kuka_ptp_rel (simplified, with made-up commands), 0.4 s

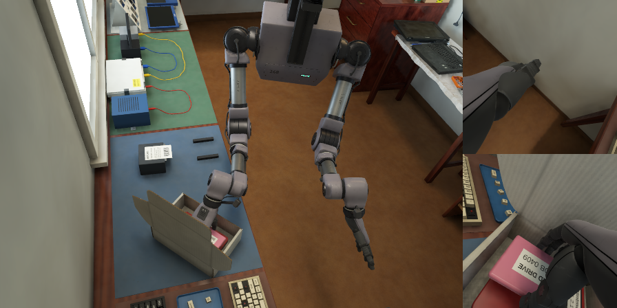R joints 28 -9 72 -23 -66 33, 641 -234 843, 3 6 -100, 89 -45 0, 77, tips 15 3 124, 25 94 126, 5 95 125, -15 94 122, -37 88 109. L joints 37 -9 75 -19 -79 99, 701 216 959, 53 -46 -71, -20 -88 42, 29, tips 55 -104 74, 30 -143 97, 5 -153 102, -20 -145 97, -44 -120 88. Torso joints 461. Base. Camera 1244 -160 1989, -66 -2 -75, -11 99 7

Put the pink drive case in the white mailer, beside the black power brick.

R: PTP_REL {A1 -0.68, A2 0.50, A3 -6.12, A4 -0.89, A5 6.17, A6 2.75}
R: GRIP(62.0)
